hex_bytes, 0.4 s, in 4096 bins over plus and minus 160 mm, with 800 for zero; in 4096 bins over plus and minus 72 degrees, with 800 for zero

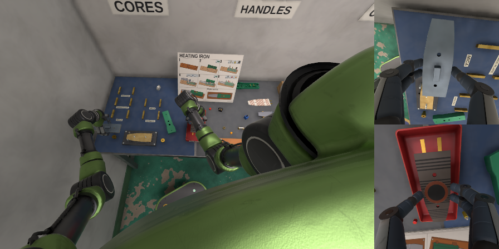R 56 881 462, -1 100 0, -100 -1 10, 51, tips 0 -35 145, 12 34 146, -12 33 146. L -469 850 404, 0 100 -1, 4 1 100, 50, tips 0 35 145, 12 -32 146, -12 -33 146. Base. Head -28 63. Camera 944, 0 89 45, 100 0 0

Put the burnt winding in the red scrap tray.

80E7CE8F98008A3801B72800800800800800800800800800800800800800800800B71800800800800800800800800800800800800800800
